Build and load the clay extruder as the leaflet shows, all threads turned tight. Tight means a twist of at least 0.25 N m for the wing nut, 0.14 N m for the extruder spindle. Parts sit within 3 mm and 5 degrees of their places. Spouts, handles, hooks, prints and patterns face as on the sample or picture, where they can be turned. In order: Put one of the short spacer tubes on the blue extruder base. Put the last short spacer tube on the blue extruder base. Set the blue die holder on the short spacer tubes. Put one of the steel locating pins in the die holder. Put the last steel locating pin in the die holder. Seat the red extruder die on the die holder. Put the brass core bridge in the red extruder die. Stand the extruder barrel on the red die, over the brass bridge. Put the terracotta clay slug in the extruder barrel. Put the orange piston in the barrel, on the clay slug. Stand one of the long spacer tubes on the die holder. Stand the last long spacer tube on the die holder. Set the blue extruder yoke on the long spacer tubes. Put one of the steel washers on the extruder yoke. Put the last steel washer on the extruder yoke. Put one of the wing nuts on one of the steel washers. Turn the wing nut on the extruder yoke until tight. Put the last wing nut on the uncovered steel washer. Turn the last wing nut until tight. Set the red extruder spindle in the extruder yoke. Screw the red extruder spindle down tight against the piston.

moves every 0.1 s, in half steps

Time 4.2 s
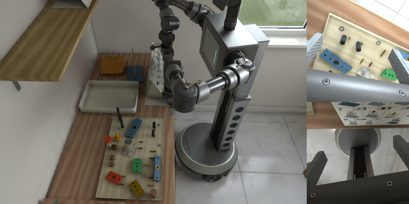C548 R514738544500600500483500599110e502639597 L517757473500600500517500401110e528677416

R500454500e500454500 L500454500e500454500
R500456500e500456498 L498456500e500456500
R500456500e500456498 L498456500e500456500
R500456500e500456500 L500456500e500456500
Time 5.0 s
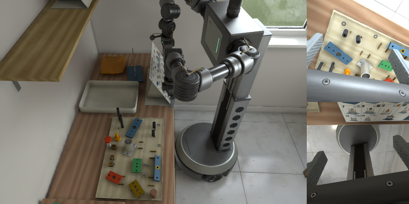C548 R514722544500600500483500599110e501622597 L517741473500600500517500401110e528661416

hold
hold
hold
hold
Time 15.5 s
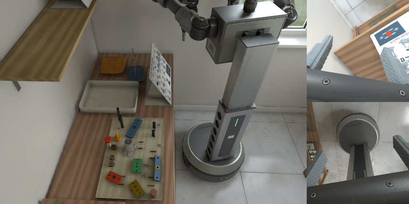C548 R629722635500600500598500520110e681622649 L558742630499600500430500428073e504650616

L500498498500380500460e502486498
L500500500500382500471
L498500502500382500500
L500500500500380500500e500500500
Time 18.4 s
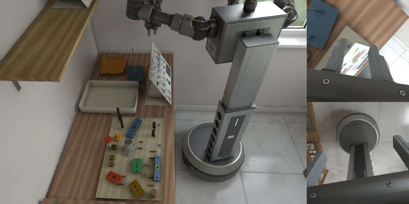C548 R629722635500600500598500520110e681622649 L489737636489597523590500543036e470654569

L399502480511460507500
L398502474511460507500
L397506468511460509500
L401506462509460509500
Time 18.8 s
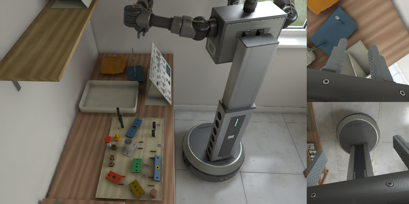C548 R629722635500600500598500520110e681622649 L468737630477594526575500566036e467659558

L404510455509460511500
L406510449509460511500
L407514441507458511500
L410514437507460511500
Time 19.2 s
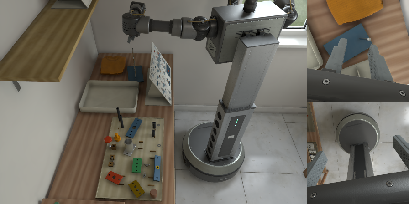C548 R629722635500600500598500520110e681622649 L450740619464591523553500585036e465664547

L414516429505460511500
L419516424505460511500
L424518418503458510500
L430520413501458508500
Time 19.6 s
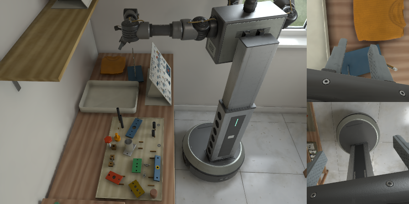C548 R629722635500600500598500520110e681622649 L433743604453587514528500596036e465669537

L439522408501458506500
L445522402499458506500
L454524397500458504500
L462524394500458502500
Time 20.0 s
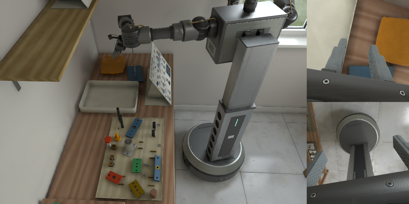C548 R629722635500600500598500520110e681622649 L423748584449586500499500600036e465673528

L472524391500458498500
L483524390500458496500
Re500502500 L491524387501456494500e511500453
L501524388501458494500e511490453
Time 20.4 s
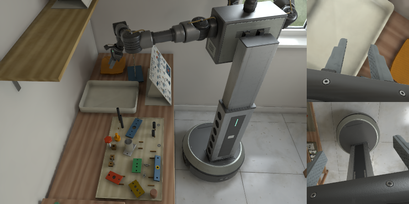C548 R629722635500600500598500520110e681622649 L419753562454588486470500595036e468676518

Re502500500 L507522386501458494500e513480451
L515520389503460492500e515476451
L521518387505460492500e517470449
L529518388505458492500e521460452
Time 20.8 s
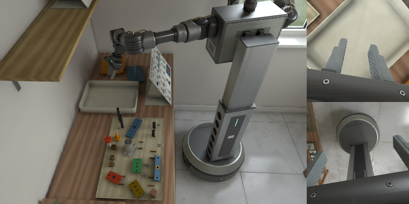C548 R629722635500600500598500520110e681622649 L422757539464590476444500583036e471671508

L535516391505458494500e520456456
L541512391505458494500e525456452
L546510396505460494500
L552508395505460494500
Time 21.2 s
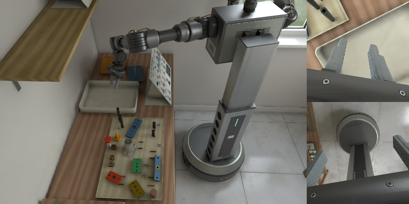C548 R629722635500600500598500520110e681622649 L431760518475592470423500564036e475663499

L558504397504458496500
L562502399502458498500
L565498406500458500500
L571494408498458500500e536472457
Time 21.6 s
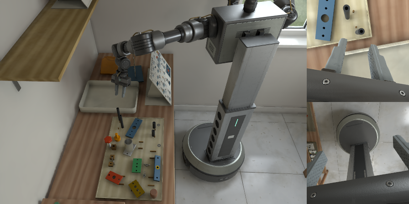C548 R629722635500600500598500520110e681622649 L443760498485593465408500539036e483659487

L575490415496458502500e534468465
L576486421492460501500e533472467
L577482427490460501500e526468478
L579478431486460501500e517460494
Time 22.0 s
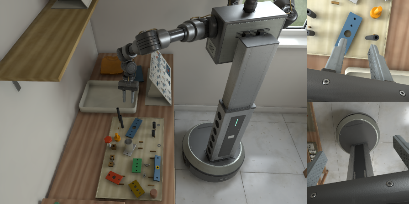C548 R629722635500600500598500520110e681623649 L458757482495590457401500511036e490653481

L580474437484462500500e507452509
L580472443482464498500e503456514
L581470450480464498500e498458520
L583468452478462496500e494462525
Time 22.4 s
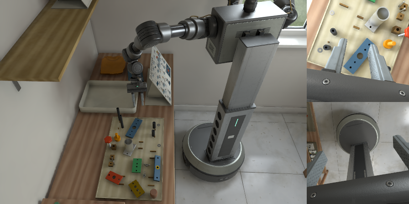C548 R629722635500600500598500520110e681622649 L475752471507584446401500486036e491643483

L581466454478464494500e494470524
L581466456478464494500e494472524
L572468463480468494500e492474525
L559474472484474494500
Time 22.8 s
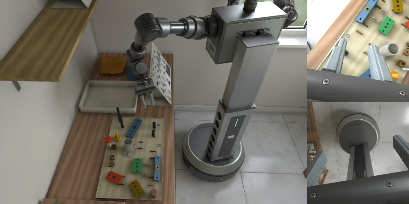C548 R629722635500600500598500520110e681623649 L490745463524575439407499463036e490638487

L538482482490484495500
L519492492
hold
hold
L500500500
